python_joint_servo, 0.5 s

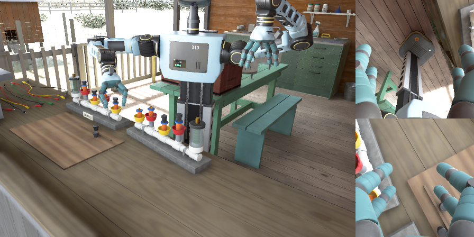R joints 69 84 -71 130 -97 50 -82, 471 -214 1061, 50 42 -76, 64 -77 -1, 58, tips 19 -37 131, 19 37 131, -19 37 131, -19 -37 131. L joints 161 72 -125 110 -59 115 -11, 349 339 1254, 0 0 -100, 64 -77 0, 112, tips 19 66 131, 19 -66 131, -19 -66 131, -19 66 131. Torso joints 750. Base. Camera 1413 355 1465, -88 -27 -40, -31 95 3
right.servo_j([1.209, 1.458, -1.231, 2.265, -1.697, 0.873, -1.437])
right.gripper.move(0.058)
right.move_thumb(0.019, -0.037, 0.131)
right.move_index(0.019, 0.037, 0.131)
right.move_middle(-0.019, 0.037, 0.131)
right.move_ring(-0.019, -0.037, 0.131)
left.servo_j([2.811, 1.255, -2.177, 1.923, -1.031, 2.000, -0.199])
left.gripper.move(0.112)
left.move_thumb(0.019, 0.066, 0.131)
left.move_index(0.019, -0.066, 0.131)
left.move_middle(-0.019, -0.066, 0.131)
left.move_ring(-0.019, 0.066, 0.131)
torso.move(0.750)
base.move(0.000, 0.000, 0.000)

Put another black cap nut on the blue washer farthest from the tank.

right.servo_j([1.109, 1.731, -1.333, 2.027, -1.043, 0.816, -2.474])
left.servo_j([2.810, 1.253, -2.177, 1.922, -1.033, 1.999, -0.200])
